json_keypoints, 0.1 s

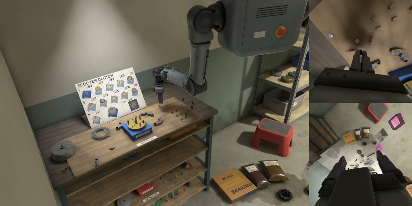R 454 -485 361, 0 0 -100, 0 -100 0, 94. L 412 371 80, 1 0 -100, -94 34 -1, 8. Base. Camera -985 657 899, 85 -15 -50, -21 -98 -7
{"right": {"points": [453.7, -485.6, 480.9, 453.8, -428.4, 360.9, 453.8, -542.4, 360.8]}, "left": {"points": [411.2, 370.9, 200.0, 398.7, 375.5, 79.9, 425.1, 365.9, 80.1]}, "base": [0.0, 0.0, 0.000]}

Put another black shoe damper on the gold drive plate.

{"right": {"points": [453.5, -485.6, 480.8, 453.5, -428.6, 360.8, 453.5, -542.6, 360.8]}, "left": {"points": [377.9, 418.2, 210.0, 365.0, 422.3, 90.0, 390.2, 414.1, 89.9]}}
